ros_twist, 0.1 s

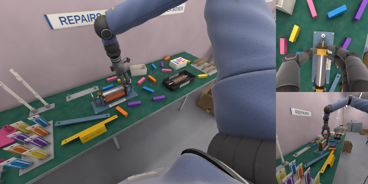R 702 -146 905, 8 -16 -98, -98 -18 -5, 33, tips 0 -28 177, 15 27 178, -15 27 178. Base. Camera 132 -34 1371, 66 -26 -71, -36 -93 0

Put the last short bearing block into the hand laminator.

twist: {linear: {x: -0.007, y: -0.008, z: -0.024}, angular: {x: -0.09, y: 0.00, z: -0.04}}
gripper: {position: 0.018}
thumb: {thumb_x: 0.000, thumb_y: 0.000, thumb_z: 0.000}
index: {index_x: 0.000, index_y: 0.000, index_z: 0.000}
middle: {middle_x: 0.000, middle_y: 0.000, middle_z: 0.000}
cmd_vel: {linear: {x: 0.000, y: 0.000}, angular: {z: 0.00}}
